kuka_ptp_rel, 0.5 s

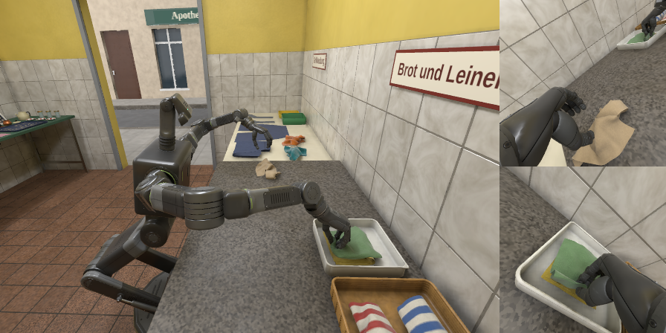R joints 125 48 -121 81 -97 49 -139, 664 -332 40, 4 -1 -100, 100 -6 4, 0, tips 14 38 124, 21 52 126, 4 55 125, -13 52 122, -28 54 110. L joints 129 86 -97 113 104 -57 9, 477 326 143, 15 -25 -96, -90 37 -23, 46, tips 15 -17 124, 21 -77 125, 4 -78 125, -12 -78 122, -27 -79 109. Torso joints 174. Base. Camera 381 -968 604, 1 91 -41, 100 -3 -3

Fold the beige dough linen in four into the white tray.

R: GRIP(22.8)
R: SET_thumb({thumb_x -1.0, thumb_y -15.5, thumb_z 3.4})
R: SET_index({index_x 0.3, index_y 12.0, index_z 0.3})
R: SET_middle({middle_x 0.0, middle_y 7.7, middle_z 0.9})
R: SET_ring({ring_x 1.0, ring_y 6.3, ring_z -0.5})
R: SET_little({little_x 1.0, little_y 7.5, little_z -1.2})
